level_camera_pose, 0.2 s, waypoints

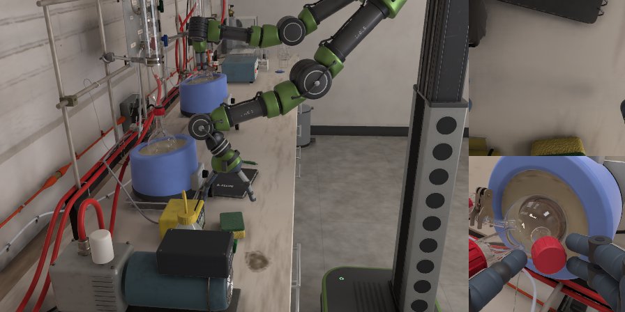R -150 373 1907, -1 88 48, 10 48 -87, 33, tips 0 -26 146, 12 25 147, -12 24 147. L -40 646 1234, 0 100 0, 99 0 -14, 126, tips 0 75 145, 12 -74 147, -12 -74 147. Camera 690, -1 38 92, 100 3 0
R462593727499588548510548413033t500500500i500500500m500500500 L490662559500600500599500486126t500500500i500500500m500500500

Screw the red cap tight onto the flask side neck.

R462593727505586550551541424034
